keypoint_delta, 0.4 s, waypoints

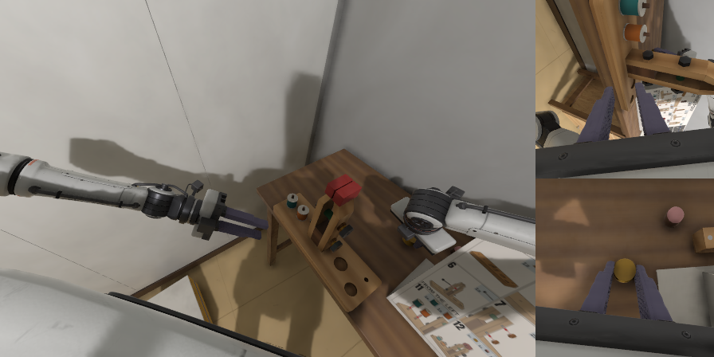R 436 524 244, 47 87 16, 33 0 -94, 33. L -21 460 238, 90 44 -4, 44 -86 25, 33. Base. Head 15 47. Camera 561, 0 73 68, 100 0 0

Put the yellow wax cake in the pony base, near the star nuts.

R475449502449514498474511537 L500500500 B500500500 E500500
